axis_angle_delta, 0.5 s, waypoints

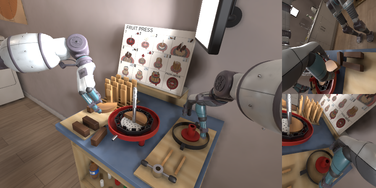R 837 -95 85, 0 0 -100, 66 75 0, 119, tips 22 -21 148, 30 126 154, 6 126 154. L 612 235 131, 31 -27 -91, 65 76 0, 31, tips 22 -22 153, 22 -93 154, 9 -55 79. Base. Camera 273 -244 489, 70 54 -47, 63 -78 5

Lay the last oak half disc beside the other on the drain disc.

right position: 0.0 0.0 0.0; rotation: 0.99 -0.08 0.12 0.1; gripper: 9.1; thumb: 0.0 1.8 0.6; index: 0.0 -1.9 0.1; middle: 0.0 -2.1 0.1
left position: 2.3 -8.4 0.4; rotation: 0.00 0.01 -1.00 32.2; gripper: 1.5; thumb: 0.0 -1.6 -0.3; index: 0.2 1.7 -0.3; middle: 0.0 0.0 0.0
base: 0.0 0.0 0.0
